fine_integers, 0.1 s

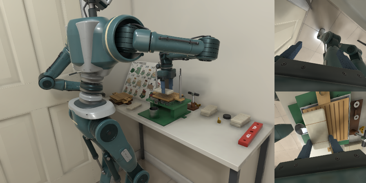R 368 -141 926, -1 -2 -100, 100 0 -1, 53. L 119 270 716, -3 -11 -99, 29 -95 9, 110. Base. Camera -377 -803 1239, 59 75 -30, 77 -63 -7
36794,-14052,92584,22156,22189,-301,5349,11943,26974,71580,30072,4427,-701,11000,0,0,0

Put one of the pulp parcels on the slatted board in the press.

36713,-13993,90784,22156,22188,-255,5081,11927,26977,71581,30057,4430,-679,11000,-6,3,0
